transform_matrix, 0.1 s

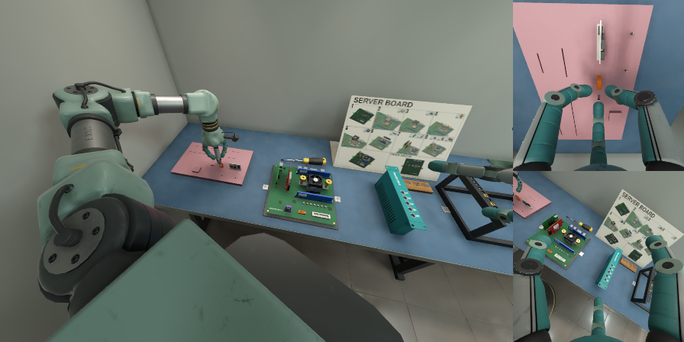R 456 -130 372, 60 53 -60, 60 -79 -11, 142, tips 0 -82 147, 71 41 147, -71 41 147. L 403 502 71, 0 -1 -100, -56 -83 0, 24, tips 0 20 146, 17 -10 147, -17 -10 147. Base. Head 38 48. Camera 87 50 576, 52 41 -75, 61 -79 0
right matrix: 0.533 0.602 0.595 0.456 0.296 -0.791 0.535 -0.130 0.793 -0.109 -0.600 0.372; gripper: 0.142; thumb: 0.000 -0.082 0.147; index: 0.071 0.041 0.147; middle: -0.071 0.041 0.147
left matrix: 0.831 -0.557 0.001 0.403 -0.557 -0.831 -0.006 0.502 0.004 0.005 -1.000 0.071; gripper: 0.024; thumb: 0.000 0.020 0.146; index: 0.017 -0.010 0.147; middle: -0.017 -0.010 0.147
base: 0.000 0.000 0.000
head: 0.659 0.841

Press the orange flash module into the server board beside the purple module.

right matrix: 0.532 0.602 0.596 0.456 0.295 -0.791 0.536 -0.130 0.794 -0.109 -0.598 0.372
left matrix: 0.831 -0.557 0.001 0.403 -0.557 -0.831 -0.006 0.501 0.004 0.004 -1.000 0.071; index: 0.018 -0.010 0.147
